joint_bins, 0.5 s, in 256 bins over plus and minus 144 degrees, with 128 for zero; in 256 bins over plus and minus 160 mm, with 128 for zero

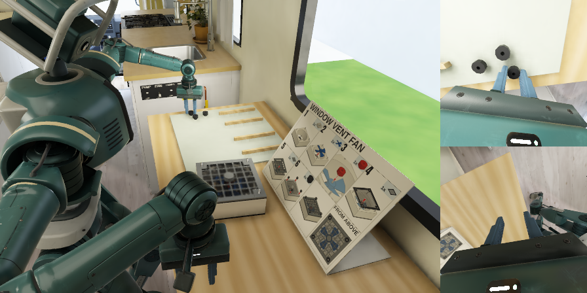R joints 81 97 -71 128 -82 96 -58, 294 -397 1028, 0 2 -100, -100 2 0, 43. L joints 79 90 -95 94 89 -73 78, 361 538 889, 0 0 -100, -96 29 0, 26. Torso joints 413. Base. Camera 281 -722 1543, 14 81 -56, 99 -17 0

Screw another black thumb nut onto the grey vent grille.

128 128 128 128 128 128 128 99 129 129 130 130 128 125 129 32 128 128 128 128
